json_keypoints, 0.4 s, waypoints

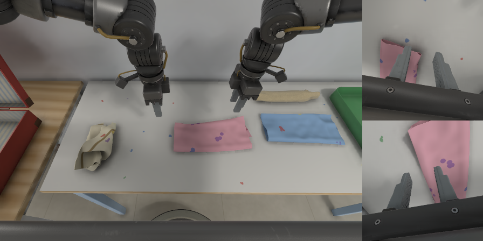R 508 -184 114, -5 8 -100, -100 -5 5, 37. L 489 74 115, -5 -5 -100, 100 5 -5, 36. Base. Head 0 55. Camera 122 0 567, 57 0 -82, 0 -100 0
{"right": {"points": [513.9, -193.9, 233.7, 536.3, -182.9, 112.9, 479.4, -185.8, 115.6]}, "left": {"points": [494.8, 79.9, 234.6, 516.7, 75.7, 113.4, 460.4, 72.9, 116.4]}, "base": [0.0, 0.0, 0.000], "head": [0.001, 0.961]}

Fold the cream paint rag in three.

{"right": {"points": [490.6, -170.9, 288.7, 520.5, -151.2, 170.3, 460.4, -151.1, 170.4]}, "left": {"points": [474.0, 162.5, 290.2, 503.1, 152.6, 170.3, 442.8, 153.0, 170.8]}}
